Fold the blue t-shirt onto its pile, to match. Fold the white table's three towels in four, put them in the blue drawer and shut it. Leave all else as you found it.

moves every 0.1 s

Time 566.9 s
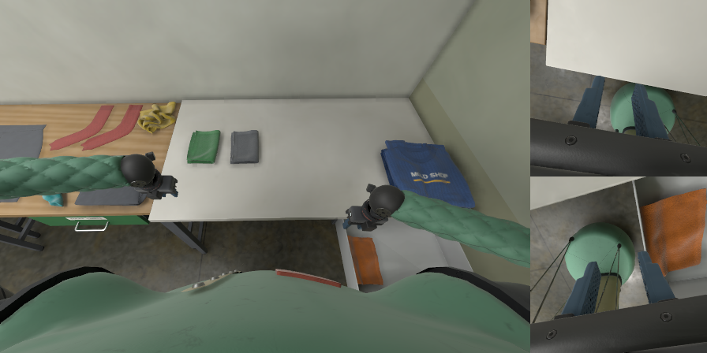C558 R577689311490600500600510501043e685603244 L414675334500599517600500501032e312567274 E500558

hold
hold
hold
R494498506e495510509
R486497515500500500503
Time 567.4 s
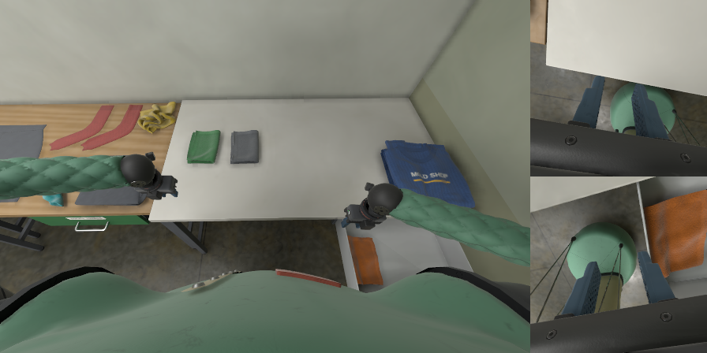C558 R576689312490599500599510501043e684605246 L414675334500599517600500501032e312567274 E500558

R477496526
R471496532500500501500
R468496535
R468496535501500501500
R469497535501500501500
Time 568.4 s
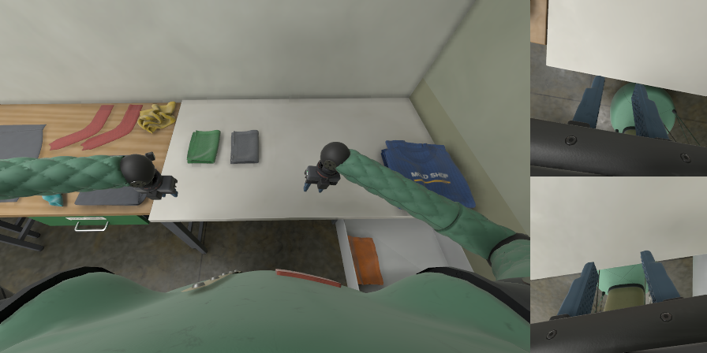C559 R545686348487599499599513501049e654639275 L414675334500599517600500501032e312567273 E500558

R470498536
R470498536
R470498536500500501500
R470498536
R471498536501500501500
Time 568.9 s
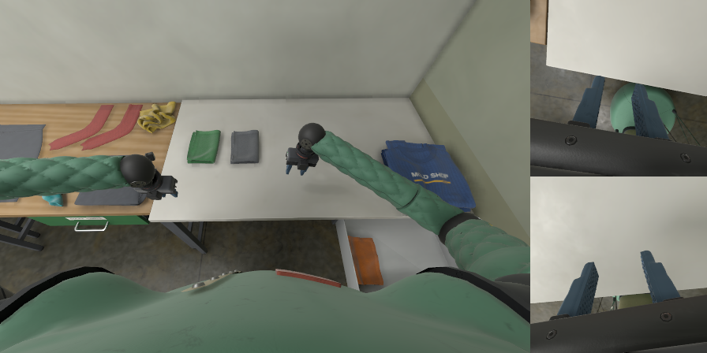C559 R528686367486599499599514501049e636647292 L414675334500599517600500501032e313567273 E500558

R471498536501500501500e465504534
R471499537e464502533
R470500537501500501503e462501532
R470503536501500502500e462501530
R472506536
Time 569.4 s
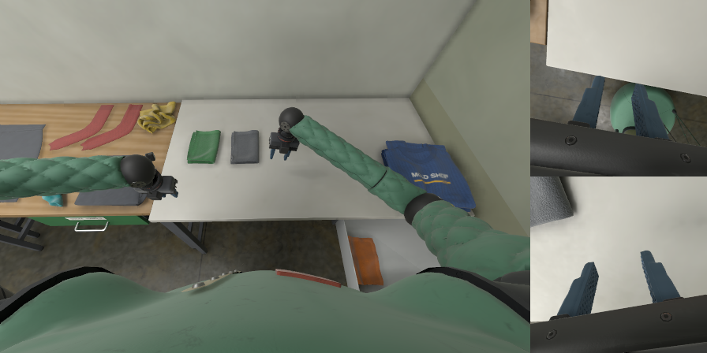C559 R512687387484599500599516501052e619648307 L415675334500599517600500501032e313567273 E500558

R472507537
R472508536500500501500
R472511536
R473512536501500501500
R473513535501500501500
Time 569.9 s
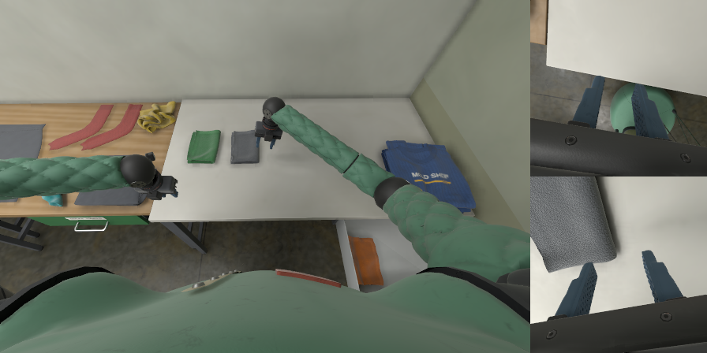C559 R497693406483598499598517501052e599647319 L415675333500599517600500501032e313567272 E500558

R474513534
R479511528501500501500
R486507520
R494503510
hold
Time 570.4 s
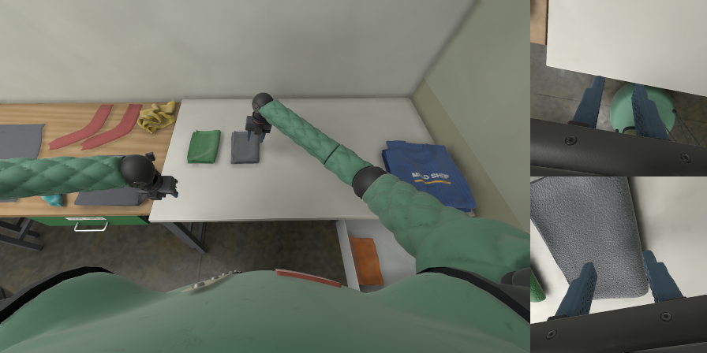C559 R487698419482598500598518501052e585645326 L415675333500599517600500501032e314567272 E500558

R501498499
hold
R501499499
R501503499
R501508499
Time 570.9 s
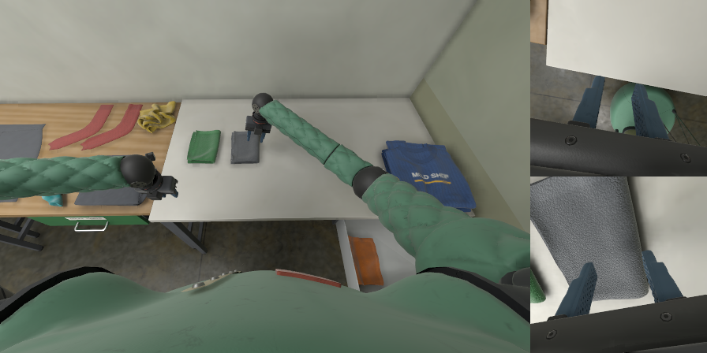C559 R487699419482598500598518501052e585645326 L415675333500599517600500501032e313567272 E500558

R501514498
R502518499500501501500
R502520499
R502519498500500500500e490500502
R501516498
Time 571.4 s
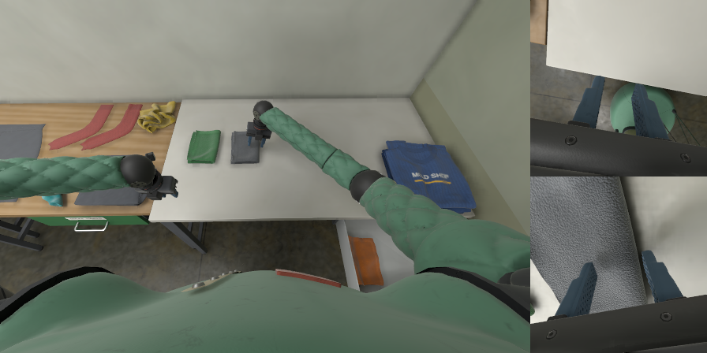C559 R488709419481598500598519501052e583647325 L415675333500599517600500501032e313567272 E500558

R501511499500500500500
R501505499
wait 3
R501499499
hold
hold
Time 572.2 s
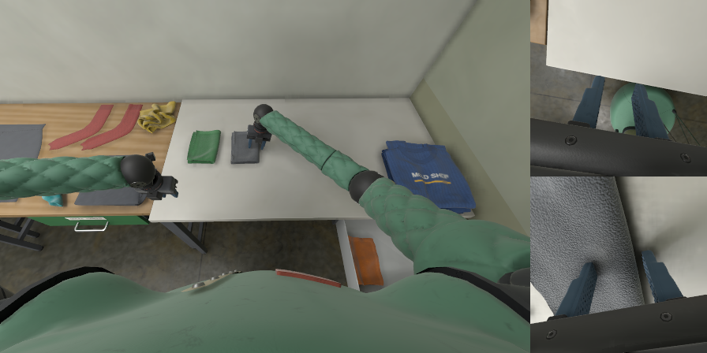C559 R488712419481598500598519501052e583647324 L415675333500599517600500501032e313567272 E500558

R501500499
R501501499500500499500
hold
R501500499
hold
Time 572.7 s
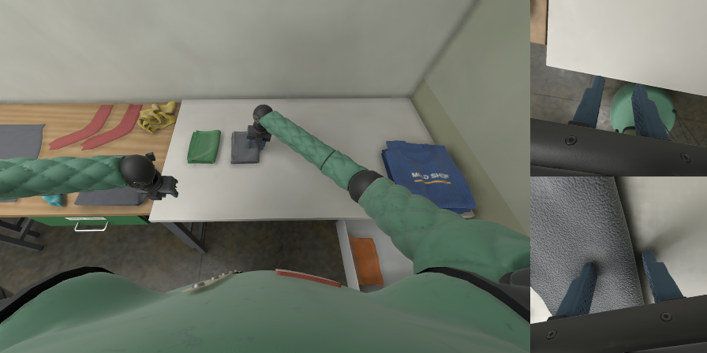C559 R488713419482598500598518501052e582647325 L415675333500599517600500501032e313567272 E500558

R501501499
hold
R500501499500500500496
R500500499500500501500
R499500499500500501491
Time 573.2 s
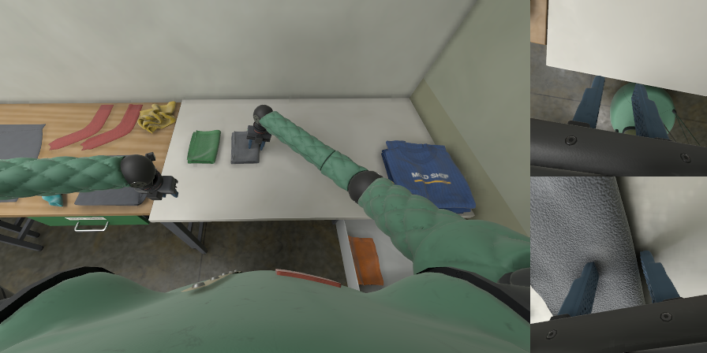C559 R487713419480598500598520501043e582647324 L415675333500599517600500501032e313567273 E500558

R499500499500500502500
R498501499500500502490
R498501499500500502490
R498500499500500503497
R498500499500500503500
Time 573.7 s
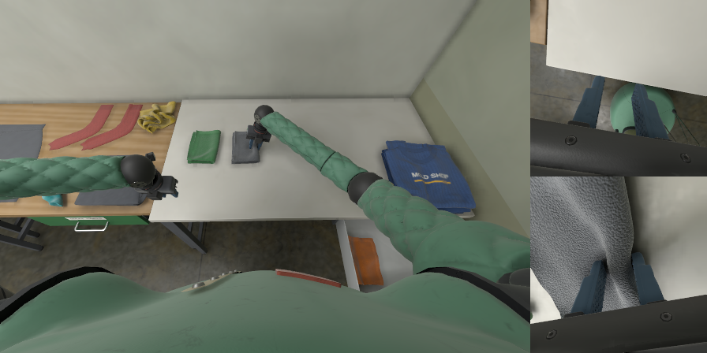C559 R486713420476597500597524501030e582648324 L415675333500599517600500501032e313567273 E500558

R498501498500500504495
R497501498500500504500
R498500498500500505494
R497500498500500506500
R498501499500501506493
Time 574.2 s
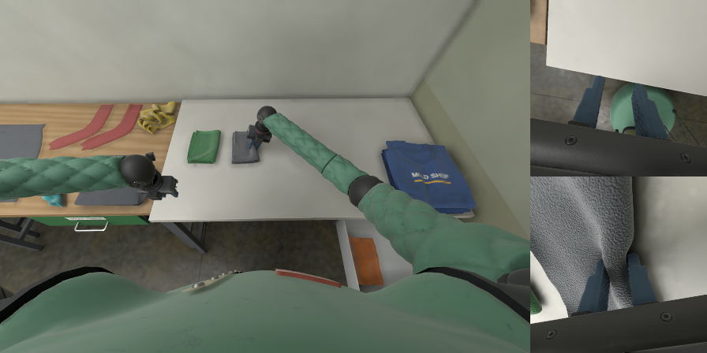C559 R484713419467594500594533501018e582650322 L415675333500599517600500501032e313567273 E500558

R498501499500500507500
R499501499500500508491
R498501499500500509500
R498501498500500507492
R499500498500500504492
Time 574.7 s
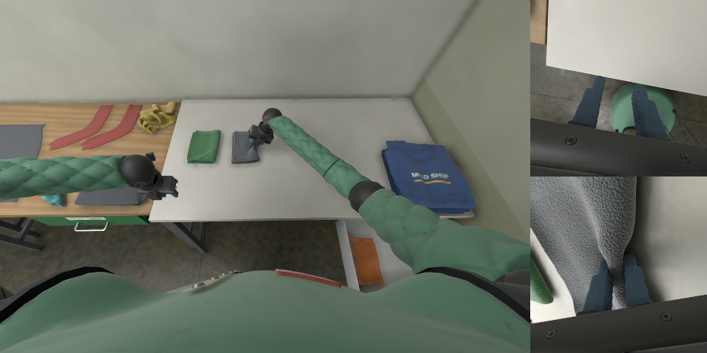C559 R483712419455589500589545501014e583653318 L415675333500599517600500501032e313567273 E500558

R499500499500501501493
R499501499500501500493
R499501498500500500493
hold
hold
R499493498500500497500
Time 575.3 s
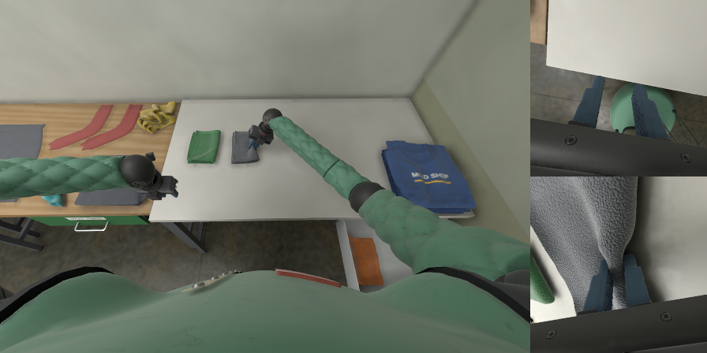C559 R483712420454589500589546501014e583653318 L415675333500599517600500501032e313567273 E500558

R497483498499500493500
R496471498499500489500
R497462497500500488500
R500457495500500488500
R503457494500500490500
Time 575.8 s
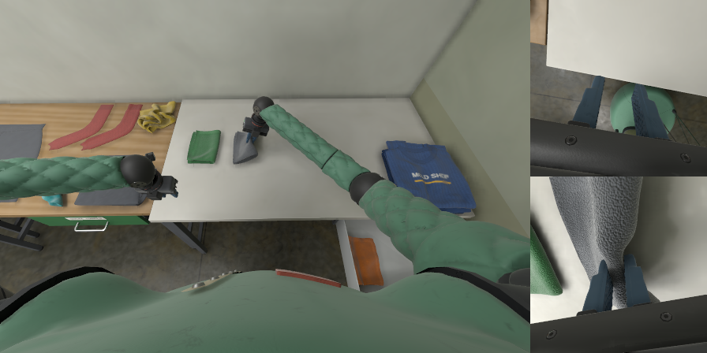C559 R481698418470596500596530501014e583647324 L415675333500599517600500501032e314567272 E500558

R504457492499500491500
R505460489499500491500
R508461485500500491500e503485514
R512464480500500491500e508487511
R519472475499500493500
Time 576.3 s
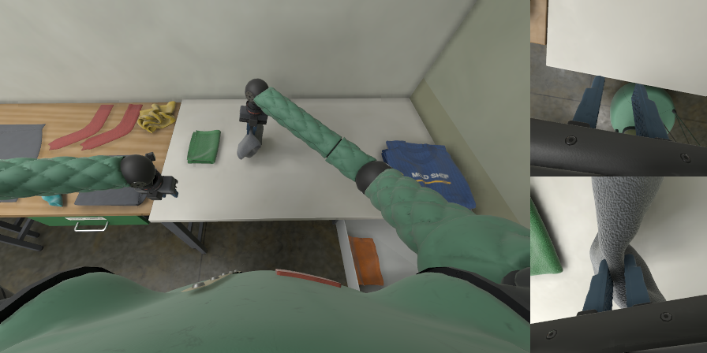C559 R485678412486599500599514501013e588641329 L415675333500599517600500501032e314567272 E500558

R525479473499500496500
R530484472500500497500
R531487472500500497500
R532490472
R532492473499500498500
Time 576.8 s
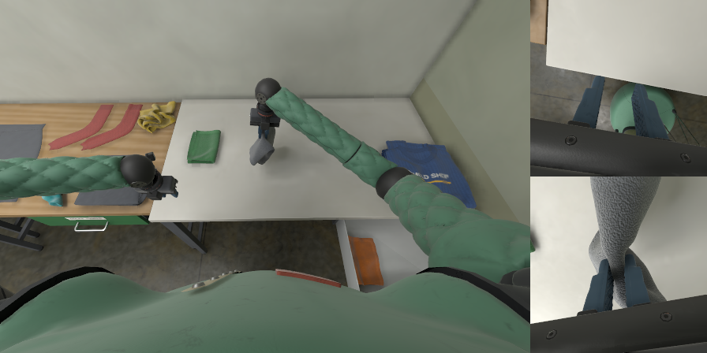C559 R499670398491600500600509501013e603642323 L415675333500599517600500501032e313567272 E500558

R533493473499500497500
R534495472499500497500
R533497472500500498500e529498485
R533498472e535489488
R534499472e540482490
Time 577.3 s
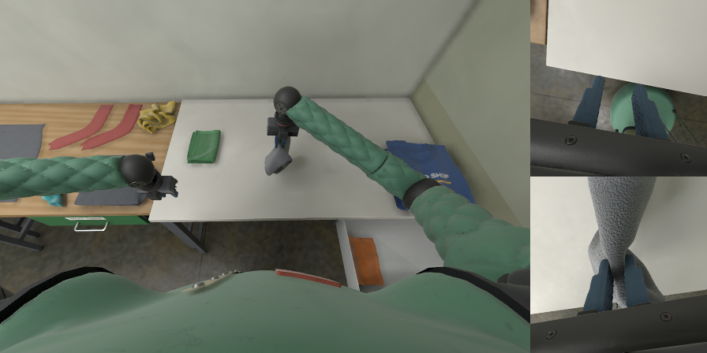C559 R516668384494600500600506501013e621641314 L415675333500599517600500501032e313567272 E500558

R533498473e536485488
R534499472499500499500
R533499473
R533499473
R533499472
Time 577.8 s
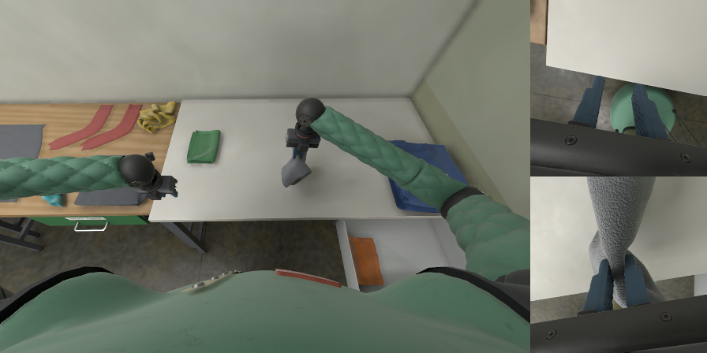C559 R532668371495600500600505501013e640635303 L414674333500599517600500501032e313567272 E500558

R534499473
R535499473
R534499474
R534499474
R534500474
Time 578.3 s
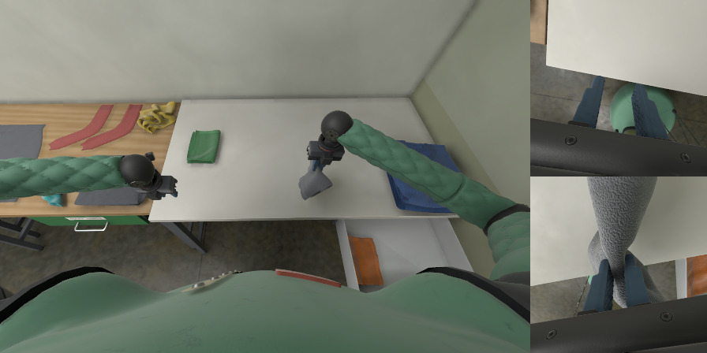C559 R550668357495600500600505501013e657629288 L414675334500599517600500501032e312567273 E500558

R534499474
R535499474
R532499476
R521499485
hold
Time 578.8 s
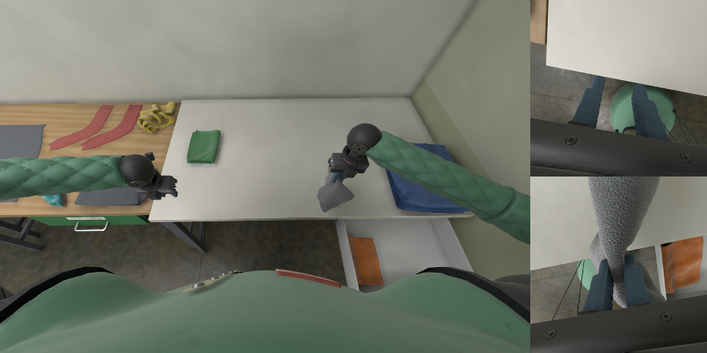C559 R565668346495600500600505501013e671618274 L414674334500599517600500501032e312567273 E500558

hold
hold
R515500489500501499500
R530500479
R537499474
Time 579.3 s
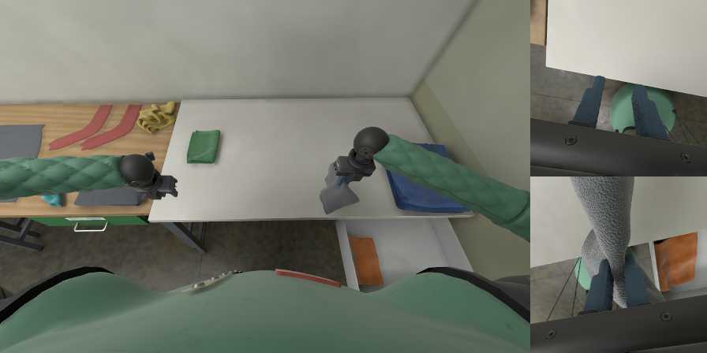C559 R571668342495600499600505500013e677613268 L414675334500599517600500501032e313567272 E500558

R537499474
R536499475
R535500477
R534500478
R534501477
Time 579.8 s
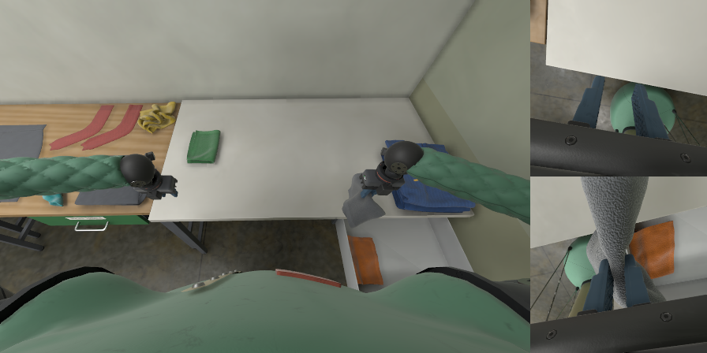C558 R589669331495600500600505500013e689591253 L414674334500599517600500501032e312567274 E500558

R535502475
R534503474
R535503474
R535504474
R534504476
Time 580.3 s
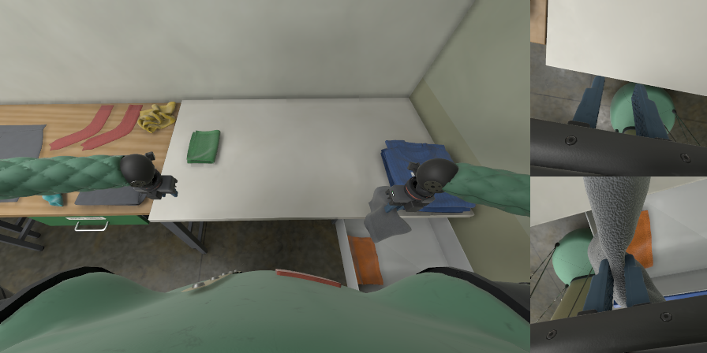C558 R607671318495600500600505500013e696561243 L414674334500599517600500501032e312567274 E500558

R534505476
R534506477
R534507478
R535507478
R535508478
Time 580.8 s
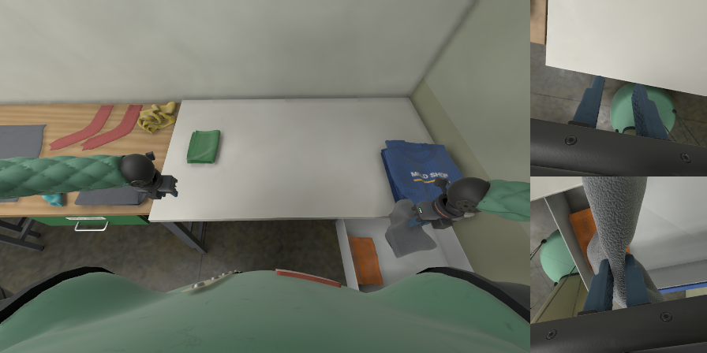C558 R626675307495600499600505500013e696537239 L414675334500599517600500501032e312567274 E500558

R536509480
R536510481
R537510483e498485497
R537510486
R537512489
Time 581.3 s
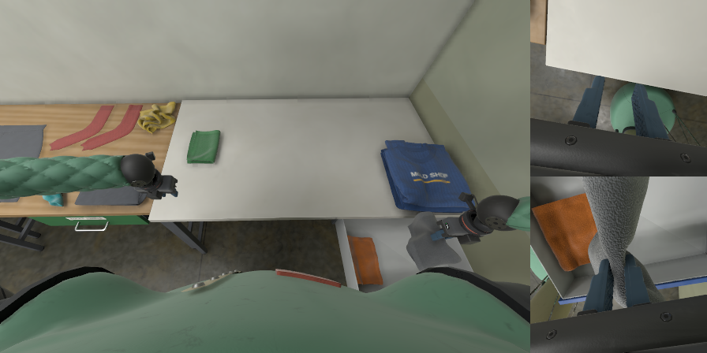C558 R645681298495600500600505500013e694525238 L414675335500599517600500501032e312567274 E500558

R536514491
R536516492
R534518493
R533521495
R532524495
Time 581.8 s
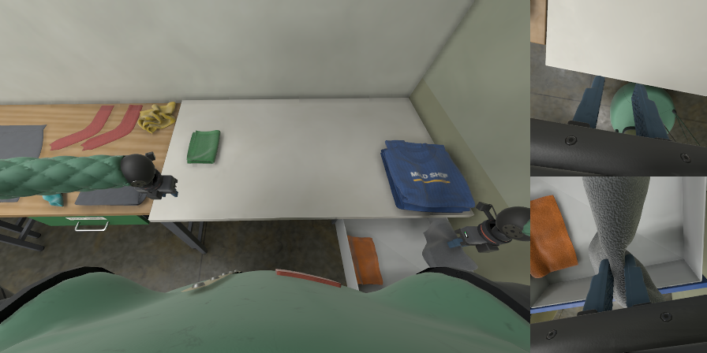C558 R664691295495600499600505500013e694526239 L414675335500599517600500501032e312567274 E500558

R531526495
R530527496
R529527497
R528527497
R523522498
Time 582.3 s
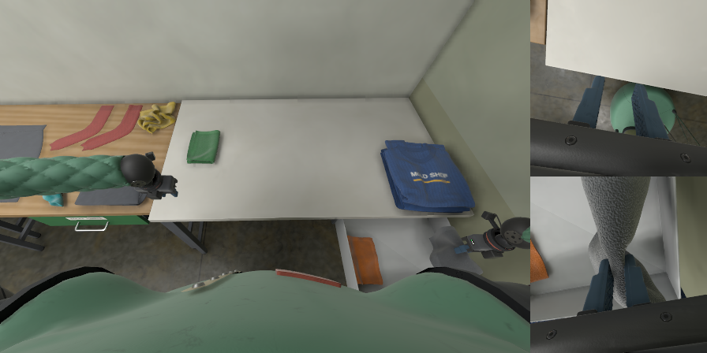C558 R680706293495600499600505500013e695538240 L414675335500599517600500501032e311567274 E500558

R515515499
R508506499
R502501499
hold
hold
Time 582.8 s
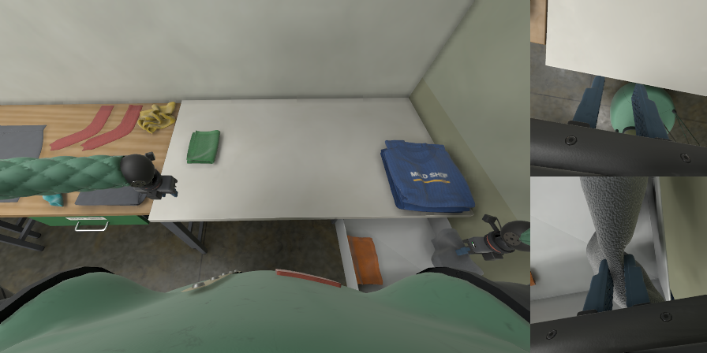C558 R684711293495600499600505500013e696542239 L413675335500599517600500501032e311567274 E500558

hold
hold
R499498499
hold
R499497499
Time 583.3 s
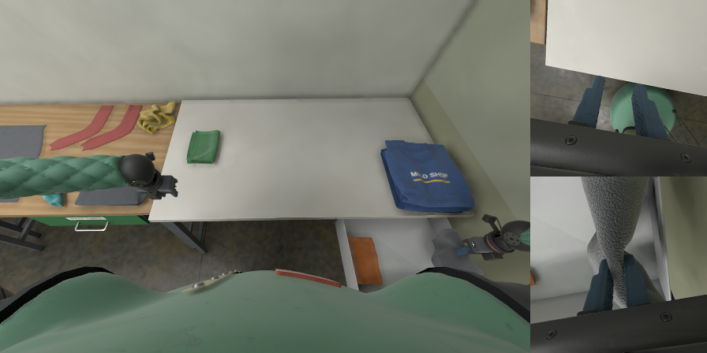C558 R684711293495600499600505500013e696542239 L414675335500599517600500501032e311567274 E500558

hold
hold
hold
hold
hold
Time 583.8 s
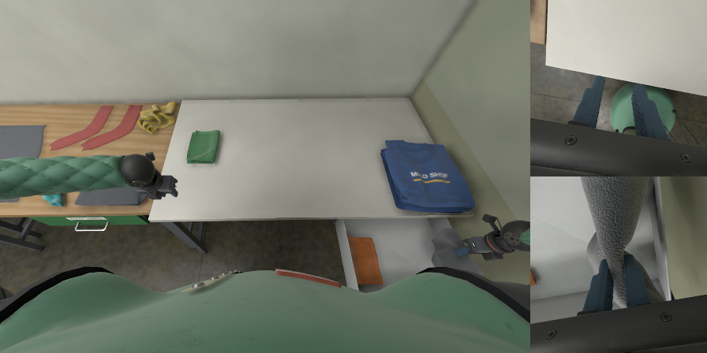C558 R684711293495600499600505500013e696542239 L414675335500599517600500501032e311567274 E500558

hold
hold
hold
hold
hold
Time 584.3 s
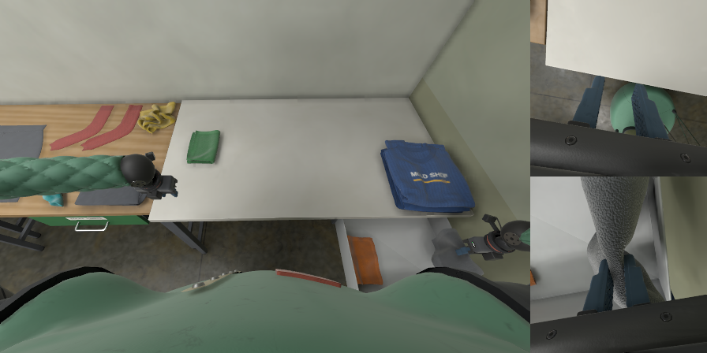C558 R684711293495600499600505500013e696542239 L414675335500599517600500501032e311567274 E500558

R497502500501500499500
R496507500501500498500
R493513500500500497500
R491516500500500496500
R488517500501500496500
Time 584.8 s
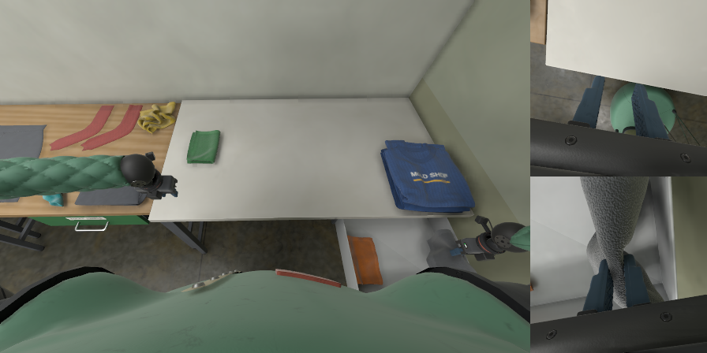C558 R682716294498600500600502501013e696548239 L414675335500599517600500501032e311567274 E500558

R486515500501500496500
R483512499500500495500
R481510499500500494500
R481508500500500493500
R481507500500501493500
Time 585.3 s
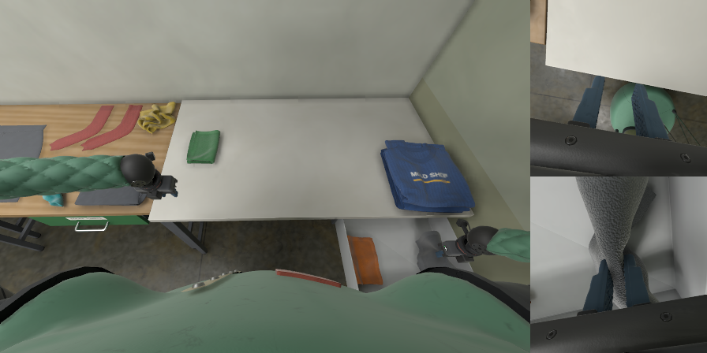C558 R673723294506600501600494501013e696558239 L414675335500599517600500501032e311567274 E500558

R480505499500501494500
R479504499500500494500
R479504499500500493500
R479503499500500493500
R479502499500500492500
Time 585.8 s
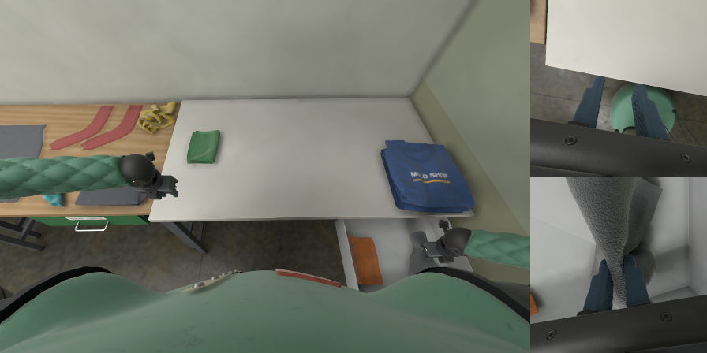C558 R663727294517599500599483501013e695567239 L414675335500599517600500501032e312567274 E500558

R478501499500500492500
R479500499500500492500
R479500499500500493500
R479501499501501493500
R479501499501501492500
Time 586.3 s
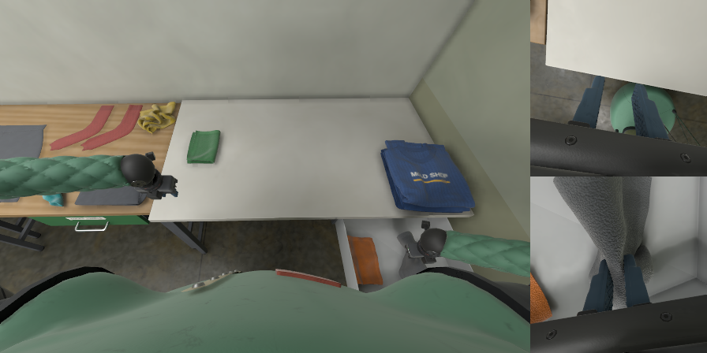C558 R652728294529596501596471500013e693577238 L414675335500599517600500501032e312567274 E500558

R479501499500500491500
R479502500500500492500
R479504500500500491500
R481505499500500490500
R481507499500500490500
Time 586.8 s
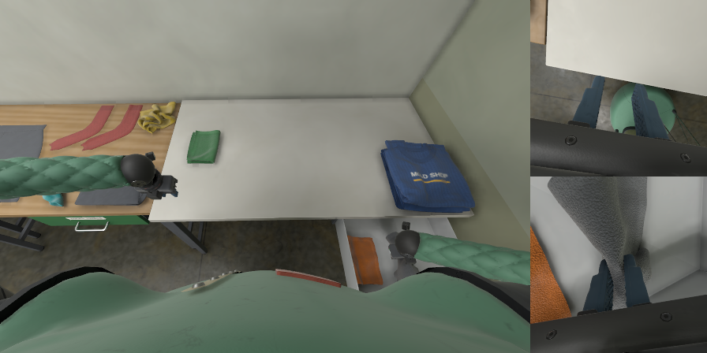C558 R641730294543590501590457501013e689593238 L414675335500599517600500501032e312567274 E500558

R482508499500501491500
R486507499500501492500
R490504499500500494500
R495501499
R498500499
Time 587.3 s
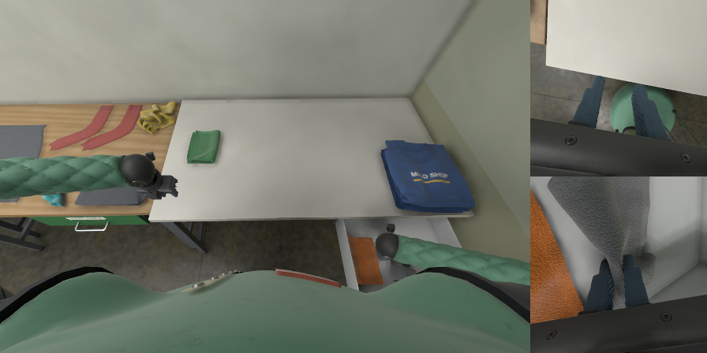C558 R635733294553585501585447500012e685605239 L414675335500599517600500501032e312567274 E500558

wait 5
R500499499
hold
hold
R497500499
R493500499500500498500e496508505
R489501499500500497500
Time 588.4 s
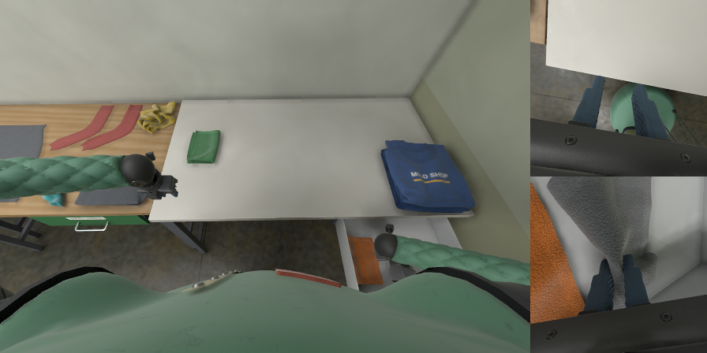C558 R634734294553584501584447501012e684606239 L414675335500599517600500501032e312567274 E500558

R487503499500500497500
R487508498500501497500
R490510499501501497500
R493513499501500499500
R497514499500500501500
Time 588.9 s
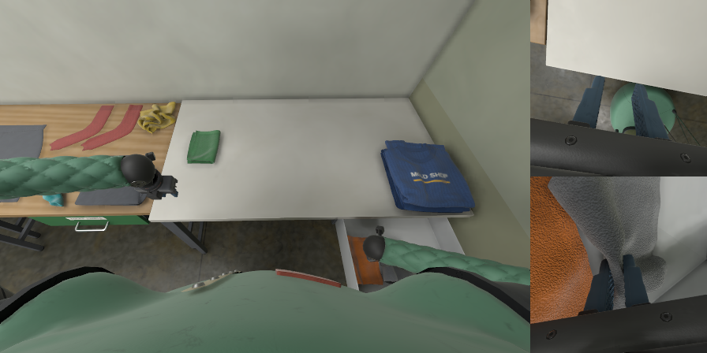C558 R629739293557582501582443500012e680615240 L414675335500599517600500501032e312567274 E500558

R498512499500500502500
R499508500
R500504500
hold
hold
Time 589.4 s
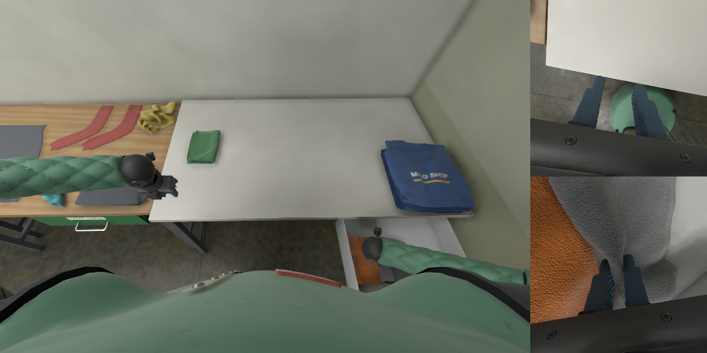C558 R628743293555584501584445501012e679617239 L414675335500599517600500501032e312567274 E500558

hold
R501498498500500501516
hold
R500498499
hold
hold
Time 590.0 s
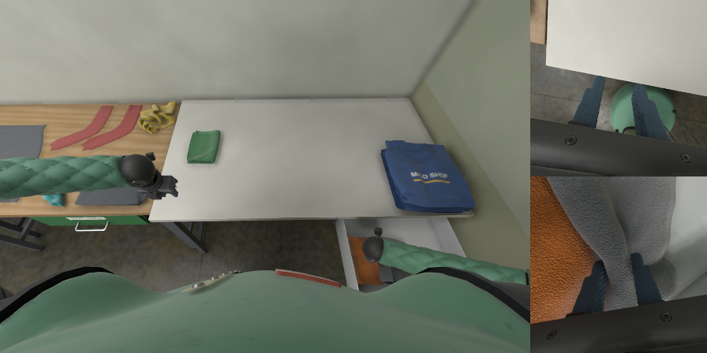C558 R628743293554584501584446501028e679616239 L414675335500599517600500501032e312567274 E500558

hold
R496493499500500501500
R491485499500500503503
R486477500500500506500
R484471500500501508505
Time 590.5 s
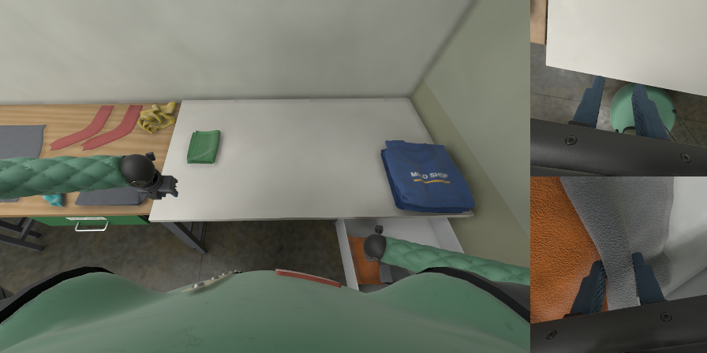C558 R624736293549587501587451501033e681613239 L414675335500599517600500501032e312567274 E500558

R485467500500501509500
R488466501500500510500
R490465501500500510500
R491464502500500510503
R491464503500500510500
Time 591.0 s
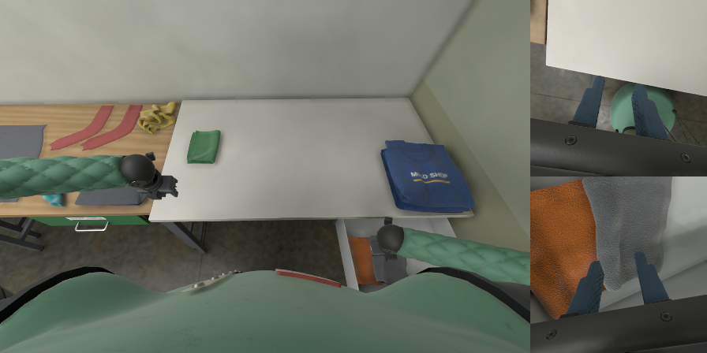C558 R618718295533594500594467500036e688598239 L414675335500599517600500501032e312567274 E500558

R490465503500500511500
R487466505500500511500
R484467507500500511504
R481470510500500510500
R478472512500500509500
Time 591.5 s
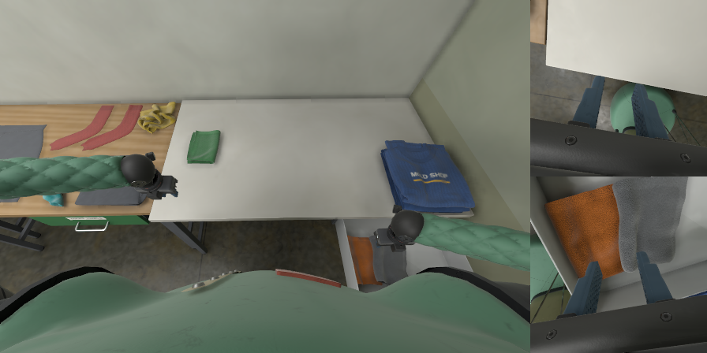C558 R609701299514599500599486500040e693582241 L414675335500599517600500501032e312567274 E500558

R475476514500500509500
R475478517500500508504
R473480518500500508500
R472482519500500507500
R472485520500500507500e494519512
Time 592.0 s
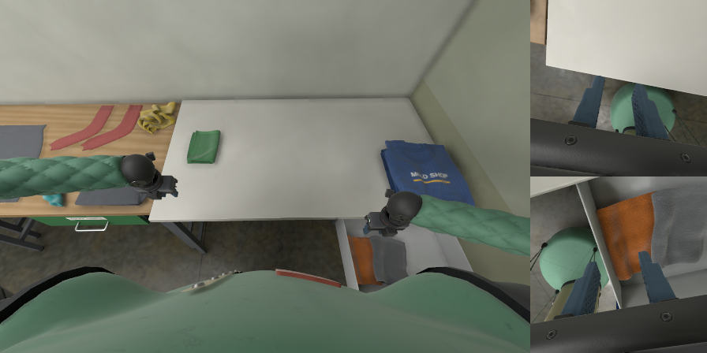C558 R595691308501600500600499500044e692585244 L414675335500599517600500501032e312567274 E500558

R473487519500500506500
R477490516500500505500
R483493512500500504503
R491496506
hold
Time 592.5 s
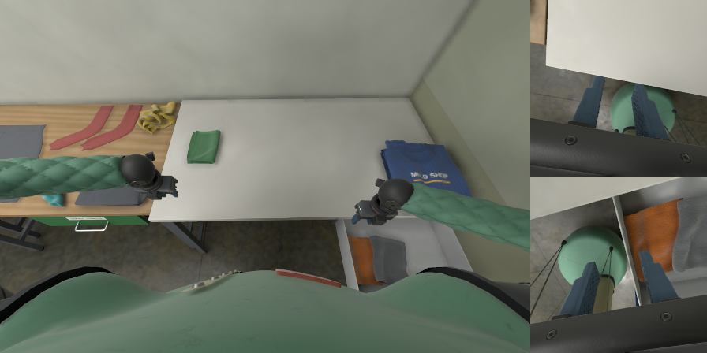C559 R587687314494600499600506500047e689592248 L414675334500599517600500501032e312567273 E500558

hold
hold
hold
hold
R492499505
R483498513500500501500
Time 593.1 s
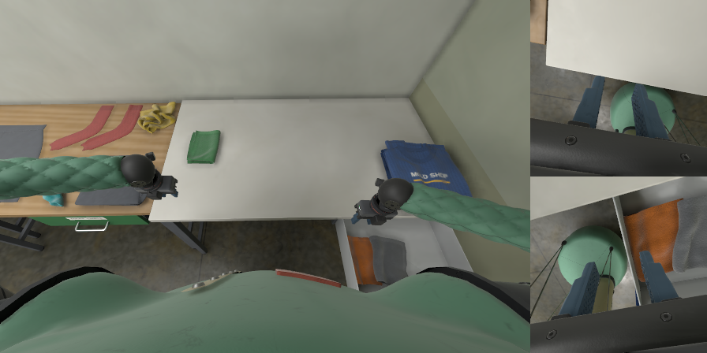C558 R586688315494600499600506500047e688594248 L414675334500599517600500501032e312567274 E500558

R473497521
R466496527501500501500
R461496530501500501500
R462497529500500501500
R461497529500500501500
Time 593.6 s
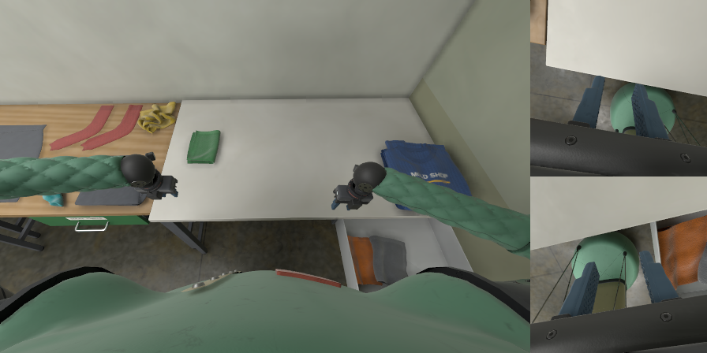C559 R568686329492600499600508500047e677616260 L414675334500599517600500501032e312567274 E500558

R462496529
R461497529501500501500
R461497529501500502500e466530536
R462498528
R463497528500500501500
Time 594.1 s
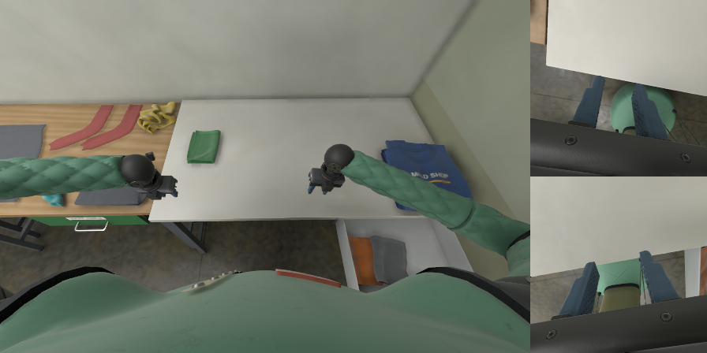C559 R548685345490599500599510500047e660633277 L414675334500599517600500501032e312567273 E500558

R462498528
R462498528501500502503
R461498528
R462498528
R462498528500500501500
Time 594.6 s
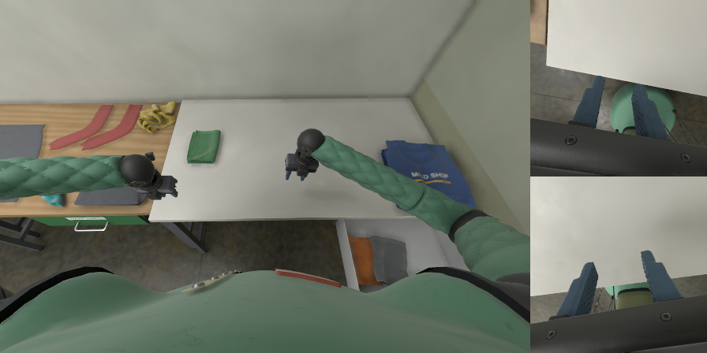C559 R527685360488599500599512500050e640643292 L414675334500599517600500501032e313567273 E500558

R461498527500499502500
R461498527
R461498527501500501500
R462498527e460503530
R461498527501500502500
